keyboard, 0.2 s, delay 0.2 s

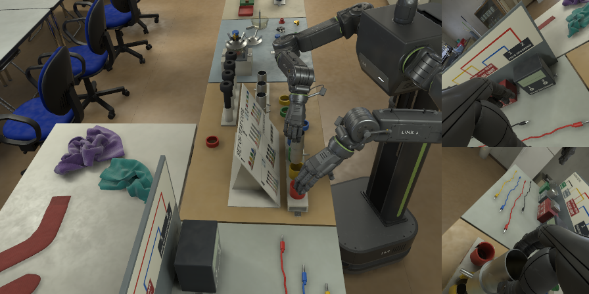R 199 903 1026, -1 100 1, -27 1 -96, 36, tips 13 15 104, 18 64 106, 3 62 106, -10 55 102, -23 57 91. L 190 785 703, 0 100 0, 97 0 26, 81, tips 13 10 103, 18 -89 104, 3 -90 105, -11 -90 102, -24 -88 86. Base. Camera 1140, -5 67 74, 100 8 0

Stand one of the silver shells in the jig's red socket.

R> f9 s25 x15
